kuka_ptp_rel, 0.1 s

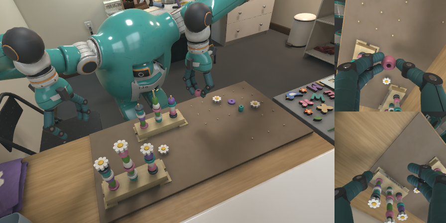R joints 7 111 50 109 116 -104 -85, 401 -381 215, -1 1 -100, -54 84 1, 60, tips 0 -39 145, 12 38 147, -12 38 146. L joints 146 48 -90 95 -64 86 83, 484 12 182, 1 0 -100, 99 12 1, 19, tips 0 17 146, 12 -18 147, -12 -19 147. Torso joints 309. Base. Camera 909 -345 581, -67 35 -65, 55 83 -12

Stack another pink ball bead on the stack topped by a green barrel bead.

R: GRIP(60.2)
L: PTP_REL {A1 1.26, A2 -2.10, A3 1.12, A4 -0.25, A5 1.02, A6 0.50, A7 1.16}
L: GRIP(3.8)
